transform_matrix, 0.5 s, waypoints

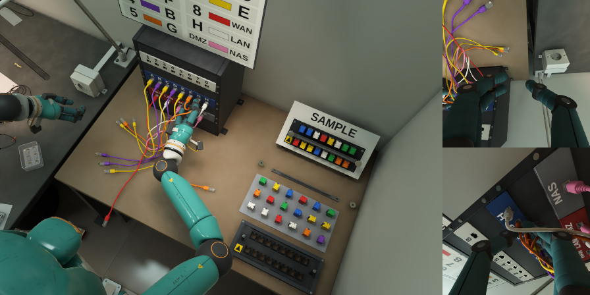R 686 -67 204, 99 13 7, -1 54 -84, 9, tips 0 -3 144, 12 15 143, -12 33 146. L 501 254 197, 62 -11 -77, 19 98 1, 31, tips 0 24 145, 12 -23 147, -12 -23 147. Base. Camera 161 -394 1171, 40 17 -90, 46 -89 3
right matrix: 0.151 -0.013 0.989 0.686 -0.834 0.536 0.134 -0.067 -0.531 -0.844 0.070 0.204; gripper: 0.009; thumb: 0.000 -0.003 0.144; index: 0.012 0.015 0.143; middle: -0.012 0.033 0.146
left matrix: -0.760 0.187 0.622 0.501 0.151 0.982 -0.111 0.254 -0.632 0.009 -0.775 0.197; gripper: 0.031; thumb: 0.000 0.024 0.145; index: 0.012 -0.023 0.147; middle: -0.012 -0.023 0.147
base: 0.000 0.000 0.000

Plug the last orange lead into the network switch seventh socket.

right matrix: 0.151 -0.005 0.988 0.680 -0.835 0.535 0.130 -0.067 -0.529 -0.845 0.077 0.203; gripper: 0.000; thumb: 0.000 -0.003 0.141; index: 0.012 0.013 0.145; middle: -0.012 0.020 0.146
left matrix: -0.761 0.187 0.621 0.502 0.151 0.982 -0.111 0.254 -0.631 0.009 -0.776 0.196; thumb: 0.000 0.025 0.145; index: 0.012 -0.023 0.146
